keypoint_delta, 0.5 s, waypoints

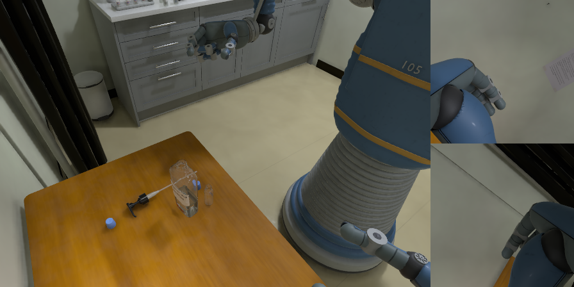R -29 352 800, -29 12 -95, -95 6 30, 62, tips 27 9 198, 26 125 200, 11 70 120, -19 65 106. L 183 378 141, -76 -3 65, 64 4 76, 95, tips 27 -14 198, 37 -134 200, 7 -135 200, -22 -137 194. Camera 679, 0 69 72, 100 0 0

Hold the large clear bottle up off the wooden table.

R468543382437588536485591562t500515499i501491500m500500497r500500498 L399542597513541499511543520t500495500i500502500m500502500r500502500
